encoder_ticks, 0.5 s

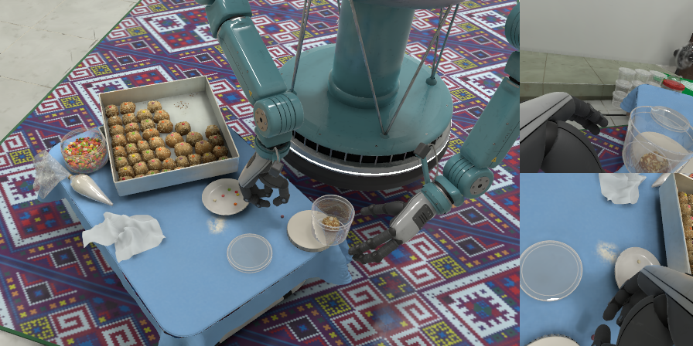R joints 34 12 -51 70 9 -71 140, 430 -111 48, 3 50 -87, -6 -86 -50, 2, tips 18 35 106, 19 59 107, 6 44 74. L joints 37 11 -67 28 14 36 75, 436 66 40, -3 -79 -62, -100 4 0, 92, tips 15 7 124, 21 -100 125, 4 -100 125. Torso joints 25. Camera 1102 39 851, -67 -18 -72, -28 96 2
2434,2183,1473,2840,2156,1238,3639,2,18,35,106,19,59,107,6,44,74,2473,2179,1284,2365,2212,2455,2899,92,15,7,124,21,-100,125,4,-100,125,25

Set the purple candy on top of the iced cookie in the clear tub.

2436,2187,1466,2842,2153,1235,3625,2,18,34,106,18,59,107,6,44,74,2472,2152,1293,2357,2213,2441,2881,92,15,8,124,21,-100,125,4,-101,125,25
